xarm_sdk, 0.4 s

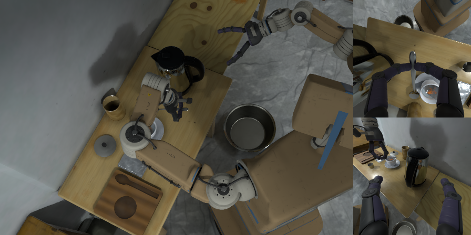R 557 -19 269, 22 88 -42, 97 -24 0, 126, tips 0 -74 146, 0 74 147. L 434 236 167, -3 -29 -96, -84 53 -14, 4, tips 0 12 129, 0 -8 130. Base. Camera -113 408 1513, 36 -10 -93, -42 -90 -7
right.set_servo_cartesian([556.5, -18.6, 269.4, -179.9, -65.1, 76.0])
right.set_gripper_position(850)
right.move_thumb(0.0, -74.5, 146.1)
right.move_index(0.0, 73.7, 146.7)
left.set_servo_cartesian([433.8, 235.9, 166.7, -171.8, -15.2, -124.4])
left.set_gripper_position(26)
left.move_thumb(0.0, 12.1, 129.4)
left.move_index(0.0, -8.3, 130.3)
base.move(0.0, 0.0, 0.0)

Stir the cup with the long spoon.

right.set_servo_cartesian([556.6, -18.6, 269.4, -179.9, -65.0, 76.0])
right.move_thumb(0.0, -74.4, 146.1)
right.move_index(0.0, 73.6, 146.8)
left.set_servo_cartesian([448.6, 264.9, 202.3, -169.2, -27.7, -112.3])
left.set_gripper_position(0)
left.move_thumb(0.0, 10.7, 128.5)
left.move_index(0.0, -5.8, 129.0)
base.move(-0.1, -0.1, 0.0)
